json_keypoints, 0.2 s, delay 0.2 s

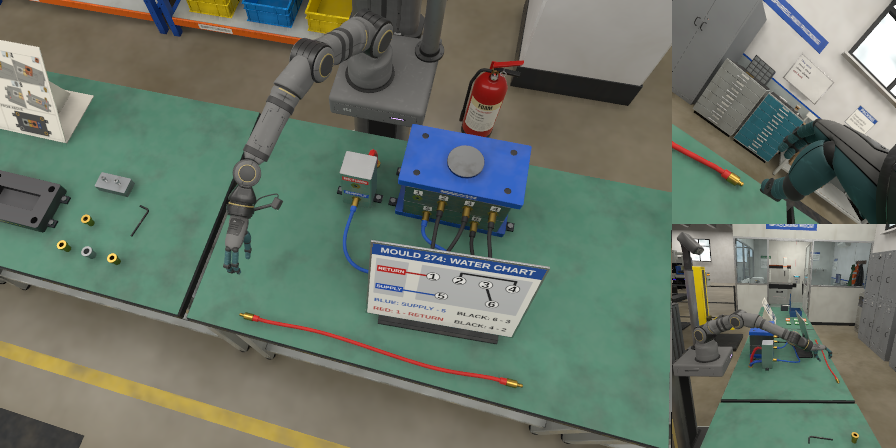R 750 -148 162, 44 11 -89, 90 -11 43, 40, tips 12 13 104, 18 66 105, 4 65 105. Base. Camera 1055 246 1268, -38 -17 -91, -26 96 -7
{"arm": {"points": [697.8, -161.2, 268.7, 723.3, -145.0, 148.7, 777.2, -151.4, 174.3], "thumb": [12.5, 13.1, 104.5], "index": [17.6, 66.0, 104.9], "middle": [3.6, 65.4, 105.1]}, "base": [0.0, 0.0, 0.000]}

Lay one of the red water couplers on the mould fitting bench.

{"arm": {"points": [698.0, -160.9, 253.1, 723.3, -144.6, 133.1, 777.4, -151.0, 158.7], "thumb": [12.2, 12.8, 104.4], "middle": [3.7, 65.3, 105.0]}, "base": [0.0, 0.1, 0.000]}
